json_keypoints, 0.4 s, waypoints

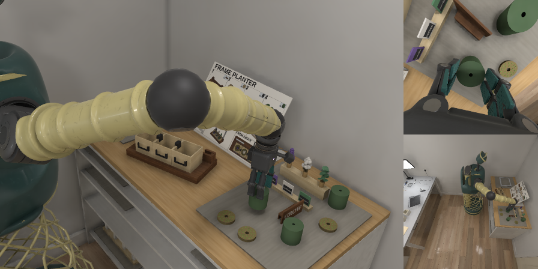R 641 -538 105, 0 0 -100, -93 -38 0, 57. Base. Camera -157 -1192 915, 55 65 -53, 78 -62 4
{"arm": {"points": [641.0, -538.2, 224.9, 676.7, -523.6, 104.9, 605.1, -552.8, 104.9]}, "base": [0.0, 0.0, 0.000]}

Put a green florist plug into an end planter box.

{"arm": {"points": [624.8, -468.6, 273.3, 655.8, -456.3, 153.3, 593.7, -481.3, 153.4]}}
